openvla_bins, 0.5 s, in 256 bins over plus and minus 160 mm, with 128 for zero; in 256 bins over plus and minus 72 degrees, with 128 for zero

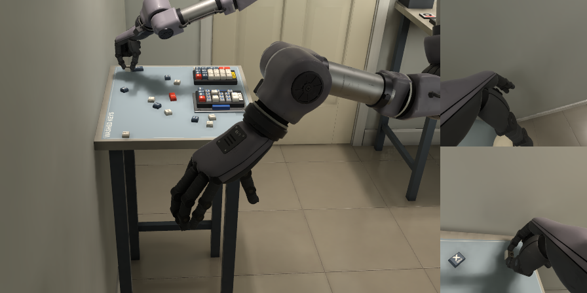R -285 -252 1688, -4 86 51, -87 -29 41, 2, tips 14 34 123, 21 59 125, 5 43 67, -11 40 59, -27 38 54. L -5 85 807, -3 86 51, 94 -15 32, 96, tips 15 12 123, 26 -105 124, 5 -106 125, -16 -106 122, -40 -102 103. Base. Camera 700, 4 -86 -51

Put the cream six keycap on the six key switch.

220 143 82 130 64 90 0 128 129 128 128 128 128 128 129 125 128 129 126 128 129 126 128 128 128 128 128 128 255 128 128 128 128 128 128 128 128 128 128 128 128 128 128 128 128 128 128
